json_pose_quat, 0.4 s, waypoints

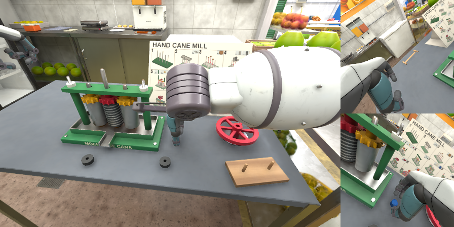R 643 37 41, 0 0 -100, 100 4 0, 34, tips 21 31 153, 34 86 154, 9 86 154. L 742 615 215, 0 0 -100, -97 26 0, 17, tips 25 -32 134, 25 -84 136, 9 -54 93. Base. Head 8 36. Camera 278 11 397, 80 11 -59, 13 -99 0
{"right": {"position": [0.643, 0.037, 0.041], "rotation": [0.001, 0.692, 0.722, -0.003], "gripper": 0.034, "thumb": [0.021, 0.031, 0.153], "index": [0.034, 0.086, 0.154], "middle": [0.009, 0.086, 0.154]}, "left": {"position": [0.742, 0.615, 0.215], "rotation": [0.002, -0.609, 0.793, 0.000], "gripper": 0.017, "thumb": [0.025, -0.032, 0.134], "index": [0.025, -0.084, 0.136], "middle": [0.009, -0.054, 0.093]}, "base": [0.000, 0.000, 0.000], "head": [0.131, 0.628]}

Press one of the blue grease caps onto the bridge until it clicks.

{"right": {"position": [0.643, 0.037, 0.024], "rotation": [0.001, 0.689, 0.725, -0.003], "gripper": 0.018, "thumb": [0.023, 0.047, 0.150], "index": [0.032, 0.077, 0.153], "middle": [0.009, 0.079, 0.152]}, "left": {"index": [0.026, -0.085, 0.136], "middle": [0.009, -0.054, 0.092]}, "head": [0.134, 0.628]}
